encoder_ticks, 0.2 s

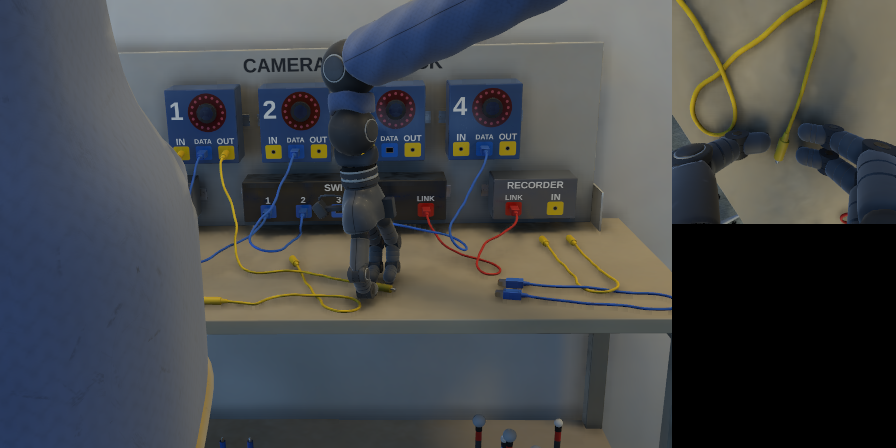R joints 89 53 -113 104 -73 -11 165, 690 -415 804, -1 -13 -99, 91 -40 4, 30, tips 0 -27 158, 15 25 160, -15 25 160. Torso joints 752. Camera -501 -284 1294, 95 -5 -30, -6 -100 -3
3058,2648,761,3227,1218,1924,3922,30,0,-27,158,15,25,160,-15,25,160,752

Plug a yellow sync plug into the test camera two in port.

3058,2648,761,3227,1218,1924,3922,21,0,-22,158,15,20,160,-15,20,160,752
